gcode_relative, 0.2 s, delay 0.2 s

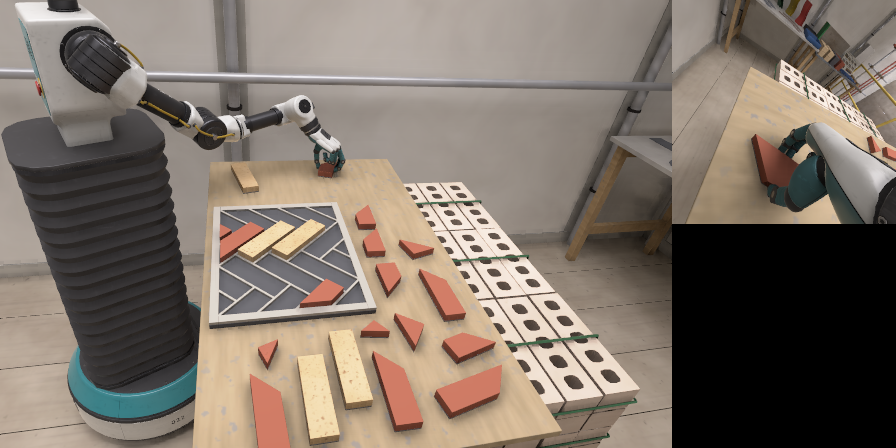R 650 -188 922, 0 0 -100, 72 -70 0, 44, tips 15 16 124, 23 75 125, 6 75 125, -10 40 64, -21 40 58. Base. Camera -167 -1268 1616, 52 64 -57, 81 -58 8

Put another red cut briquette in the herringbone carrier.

G91 G1 X-0.3 Y1.1 Z15.5 A0.0 B0.0 C0.0 S28.5
M100 (ring) 0.1 -0.1 -1.7
